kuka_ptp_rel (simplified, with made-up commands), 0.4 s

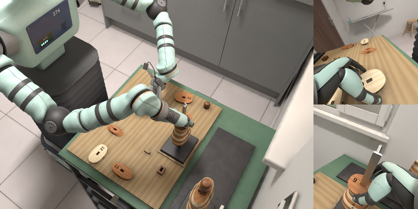R joints 65 13 -21 72 56 -86 72, 657 2 194, -1 45 -89, 100 0 -1, 29, tips 13 11 104, 13 67 105, 6 38 53. L joints 55 45 -63 89 122 -64 -11, 422 68 24, -43 -14 -89, -30 95 -1, 45, tips 13 0 104, 12 -78 106, 5 -37 62. Torso joints 227. Base. Camera 856 -448 983, -32 48 -82, 83 55 -1

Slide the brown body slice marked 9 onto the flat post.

R: GRIP(32.3)
R: SET_thumb({thumb_x -1.0, thumb_y -19.6, thumb_z 2.6})
R: SET_index({index_x -2.0, index_y 19.8, index_z 2.9})
L: GRIP(34.6)
L: SET_thumb({thumb_x 0.1, thumb_y -7.5, thumb_z 0.0})
L: SET_index({index_x 0.0, index_y 6.6, index_z 0.0})
